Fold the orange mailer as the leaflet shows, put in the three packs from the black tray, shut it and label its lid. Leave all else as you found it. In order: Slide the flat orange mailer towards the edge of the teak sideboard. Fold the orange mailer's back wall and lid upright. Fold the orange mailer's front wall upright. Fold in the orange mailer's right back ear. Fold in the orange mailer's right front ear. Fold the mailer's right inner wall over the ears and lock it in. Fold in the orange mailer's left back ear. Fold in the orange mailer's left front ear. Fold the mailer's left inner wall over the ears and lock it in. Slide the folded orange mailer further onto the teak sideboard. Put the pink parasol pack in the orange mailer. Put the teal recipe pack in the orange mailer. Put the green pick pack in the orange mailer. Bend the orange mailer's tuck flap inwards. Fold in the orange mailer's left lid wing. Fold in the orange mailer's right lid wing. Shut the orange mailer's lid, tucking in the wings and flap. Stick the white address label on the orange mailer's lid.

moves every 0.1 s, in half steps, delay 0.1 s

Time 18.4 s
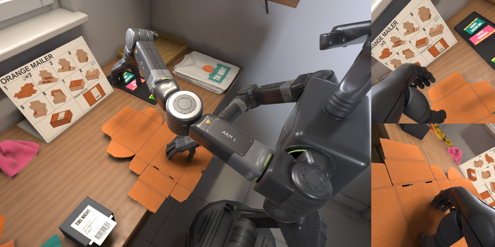C547 R516710397483598509403484482065t515506624i521586625m504586625r488587622l472589609e594673462 L463651438518598490586479454062t515491624i521414625m504415625r488414622l473412609e512611363

R510514498516500532500e528522494
R508516498518502532500e530524492
R506516500516500530500t500501500m500503501
R504516500514500524500
R502516502510500518500
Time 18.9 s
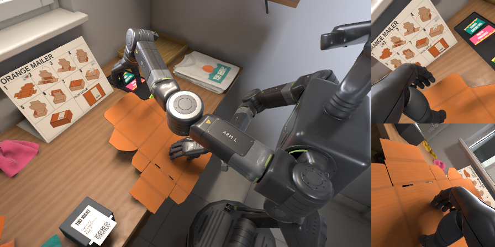C547 R518709397458588522410462478064t515507625i521586625m504586625r488587622l473589609e600678460 L463651438518598490586479454062t515491624i521414625m504415625r488414622l473412609e512611362

R500514502508500514500
R500514504506500508500t501501500
hold
Rm501502500
Rt502500500
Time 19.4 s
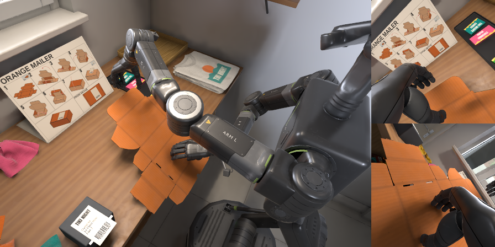C547 R518710396451583526413456476064t514508624i521586625m503587625r488587622l473589609e603681458 L463651438518598490586479454062t515491624i521414625m504415625r488414622l473412609e512611362

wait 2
Rt502499501m501501501
Rm501500501
hold
Rt503499500
Rm500500501
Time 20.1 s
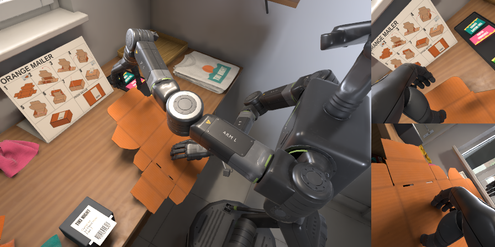C547 R518710396450583526414456476064t514508625i521587625m504588625r488587622l473589609e603681459 L463651438518598490586479454062t515491624i521414625m504415625r488414622l473412609e512611362

Rt503499500
Rm500499500
R498500500500500500500t503498500
hold
Rt503498500 L498500498
